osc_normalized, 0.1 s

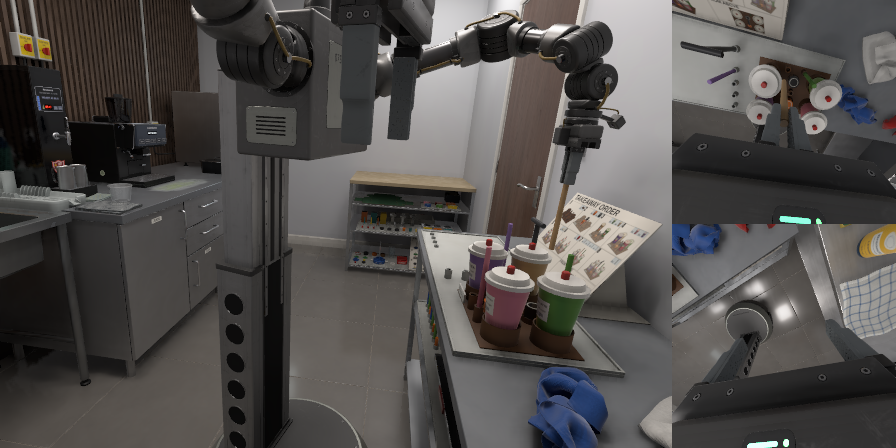R 372 -514 460, 0 0 -100, 0 -100 0, 110. L 626 170 360, -1 0 -100, 25 -97 0, 11. Base. Camera 462 -822 463, -37 89 -27, 92 39 5

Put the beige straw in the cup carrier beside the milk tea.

[0.000, 0.000, 0.000, 0.000, 0.000, 0.000, -1.00, 0.009, -0.007, -0.142, 0.000, 0.000, 0.000, 0.88, 0.000, 0.000, 0.000]
